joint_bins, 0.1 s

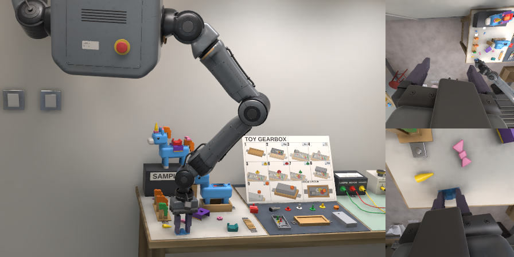R joints -6 48 -70 92 -12 -43 64, 102 -262 16, 0 0 -100, 36 -93 0, 29. L joints 148 23 -125 136 -47 32 -162, 320 108 591, 0 0 -100, 0 -100 0, 94. Torso joints 711. Base. Camera -1589 -297 838, 97 1 -25, 3 -100 6

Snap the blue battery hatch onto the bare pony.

128 128 128 128 128 128 128 8 128 128 128 128 128 128 128 255 128 128 128 128
